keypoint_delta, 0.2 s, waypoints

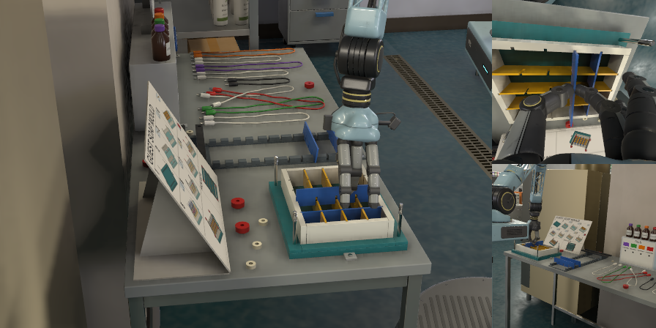R 208 759 1429, -7 99 -15, 13 -14 -98, 0, tips 0 -11 175, 30 95 177, 0 9 178, -30 95 176. Base. Camera 1736, -1 44 90, 100 2 0

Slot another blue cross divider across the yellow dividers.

R500509500500500498501499498t500520490i500500500m500465479r500500500 B500500500
